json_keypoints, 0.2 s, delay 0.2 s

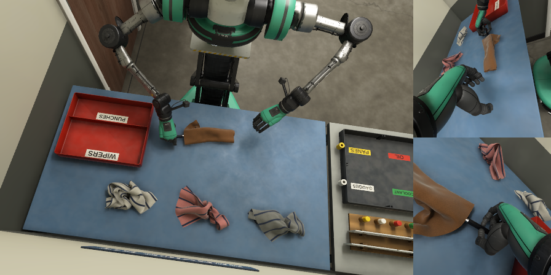R 446 -157 825, -6 8 -99, 96 29 -3, 1, tips 18 35 106, 19 57 108, 7 45 64, -10 43 57, -22 42 52. L 347 241 937, 1 0 -100, -50 87 0, 60, tips 15 -9 125, 21 -84 126, 4 -84 126, -13 -85 122, -28 -87 109. Base. Camera 909 -25 2083, -36 2 -93, -13 99 7
{"right": {"points": [452.5, -166.5, 943.9, 435.2, -159.8, 824.9, 455.8, -153.7, 824.2], "thumb": [17.9, 34.7, 106.4], "index": [18.6, 57.0, 107.9], "middle": [6.6, 45.2, 63.6], "ring": [-10.0, 43.1, 56.8], "little": [-22.0, 41.8, 51.6]}, "left": {"points": [345.9, 241.1, 1056.8, 327.1, 275.9, 936.7, 366.9, 207.0, 936.8], "thumb": [15.1, -9.5, 124.6], "index": [21.2, -84.1, 125.6], "middle": [4.0, -84.2, 125.6], "ring": [-12.7, -84.9, 121.9], "little": [-27.5, -87.0, 109.1]}, "base": [0.0, 0.0, 0.000]}

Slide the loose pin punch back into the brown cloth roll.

{"right": {"points": [448.7, -158.1, 945.3, 432.1, -149.7, 826.3, 451.6, -144.3, 825.7], "thumb": [18.5, 41.4, 103.1], "index": [19.9, 50.1, 103.8], "middle": [6.6, 45.3, 63.5], "ring": [-10.1, 43.2, 56.6], "little": [-21.7, 41.8, 51.6]}, "left": {"points": [345.7, 241.2, 1056.8, 327.0, 276.1, 936.7, 366.9, 207.1, 936.9], "thumb": [15.4, -9.9, 124.6], "index": [21.2, -84.3, 125.6], "middle": [4.0, -84.4, 125.6], "ring": [-12.0, -84.9, 121.9], "little": [-27.4, -87.0, 109.1]}}
